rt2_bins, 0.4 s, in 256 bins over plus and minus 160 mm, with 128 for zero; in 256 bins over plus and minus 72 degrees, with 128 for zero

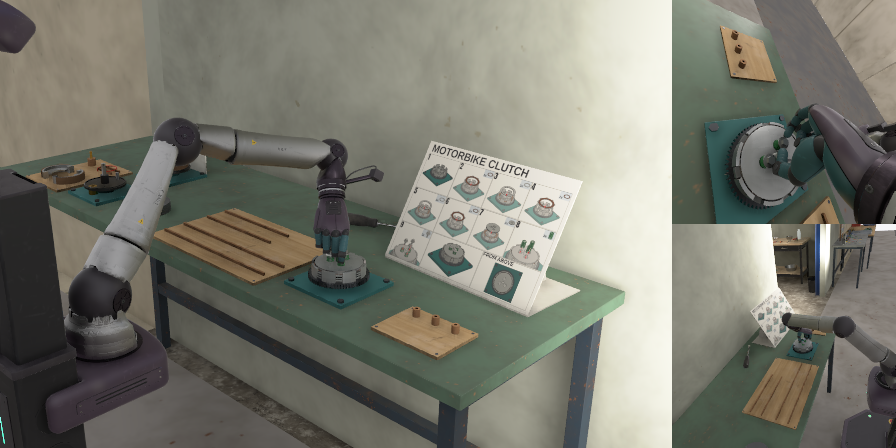R 562 -142 60, 0 0 -100, -68 -73 0, 9, tips 16 30 106, 18 64 107, 6 44 66, -10 42 58, -22 41 53. Base. Camera -635 -1314 787, 66 66 -36, 70 -71 0

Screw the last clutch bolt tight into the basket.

0 128 126 131 128 128 184 251 129 133 126 128 125 128 128 128 133 128 126 133 129 127 132 128 128 128
